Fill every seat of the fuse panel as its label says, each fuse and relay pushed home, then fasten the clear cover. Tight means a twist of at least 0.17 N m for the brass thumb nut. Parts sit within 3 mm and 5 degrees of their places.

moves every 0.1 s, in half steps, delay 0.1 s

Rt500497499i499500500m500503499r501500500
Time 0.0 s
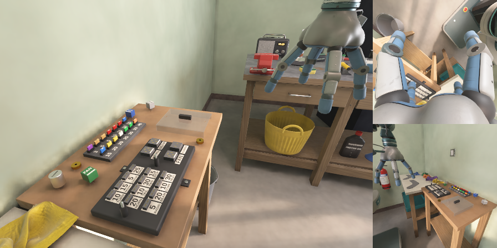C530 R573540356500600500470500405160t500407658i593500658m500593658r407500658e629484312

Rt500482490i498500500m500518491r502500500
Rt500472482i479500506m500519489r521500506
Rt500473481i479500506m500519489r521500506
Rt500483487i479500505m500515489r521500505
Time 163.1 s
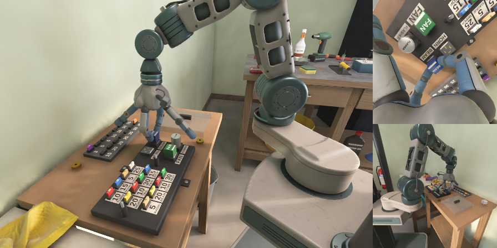C530 R473582378494599491405497531160t500374636i521500655m500627635r481500655e542487381

hold
hold
R500506498
R500496498
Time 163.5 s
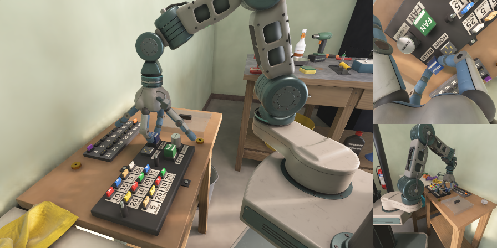C530 R474583379494599491405497531160t500374636i522500656m500627635r481500654e542487381

R500494498
hold
hold
Ri503500499m500499501r497500499
Ri508500499m500489510r492500499
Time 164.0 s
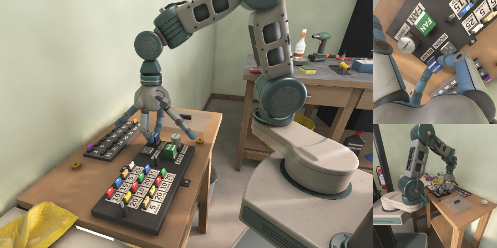C530 R474583378495599491405498531160t500374636i522500656m500627635r480500656e542487380

Rm500483515
Ri509500499m500483514r492500498
Ri505500501m500484511r493500501
Ri502500502m500491506r496500502
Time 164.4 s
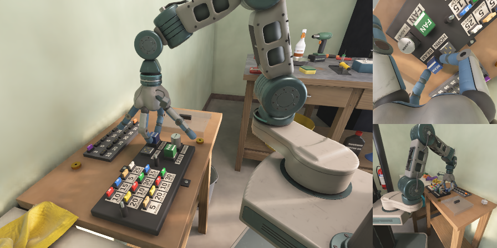C530 R474582378495599490405498531160t500374636i529500655m500614647r472500654e542487380

Rm500494504r499500503
Ri499500501m500493503
Rm500496502
hold
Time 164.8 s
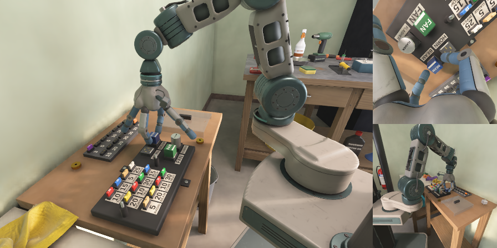C530 R474582378495599490405498531160t500374636i531500657m500603654r469500657e542487381

Rm500494502
hold
Rm500494502
R500494500
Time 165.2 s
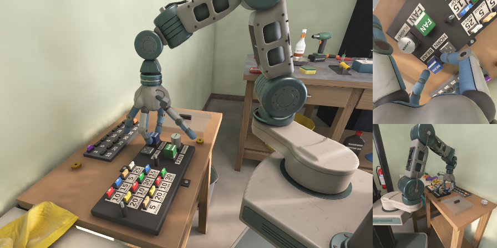C530 R474582378495599490405498531160t500374636i531500657m500596657r469500657e542487381

R500482500
R497468512500502500500
R492458535502506500500
R488460566502512498500
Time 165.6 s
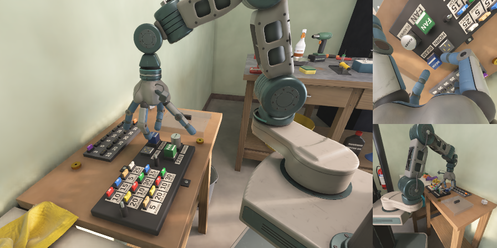C530 R473578380495599491405498532160t500374636i531500657m500594657r469500657e543487381

R481472597504518498500e486514532
R478486617504522498500
R477496626504524498500
R475500624506524497500
